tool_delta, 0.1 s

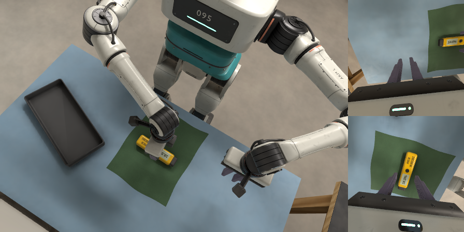R 46 841 219, 0 100 -1, 41 1 91, 62. L 277 774 120, 0 100 0, -87 0 49, 26. Base. Camera 906, 11 92 38, 99 -12 0

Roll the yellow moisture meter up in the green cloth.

R500500500500501453500 L540518507500501500500 B500500500
